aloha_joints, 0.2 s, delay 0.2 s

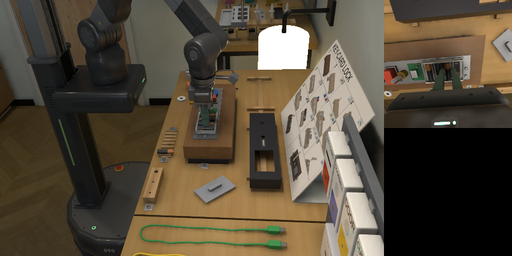R joints 30 46 88 0 46 -30, 461 -310 93, 0 0 -100, 0 -100 0, 16. Torso joints 486. Camera 584 -1263 721, -14 81 -56, 99 12 -8
[0.529, 0.801, 1.529, 0.000, 0.810, -0.532, 0.14, 0.486]

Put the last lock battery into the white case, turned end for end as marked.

[0.549, 0.767, 1.542, 0.001, 0.833, -0.553, 0.20, 0.486]
